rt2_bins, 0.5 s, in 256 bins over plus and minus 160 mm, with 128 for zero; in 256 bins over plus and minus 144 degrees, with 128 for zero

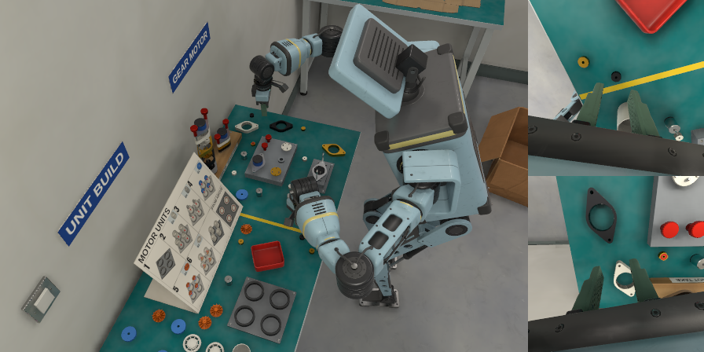R 581 -243 113, -2 0 -100, 0 100 0, 37. L 391 263 83, 0 0 -100, 75 -67 0, 34. Base. Camera 364 1060 1395, 11 -60 -79, -99 -13 -4

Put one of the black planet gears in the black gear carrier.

0 177 80 106 128 128 118 179 128 128 128 128 128 128 175 128 128 128
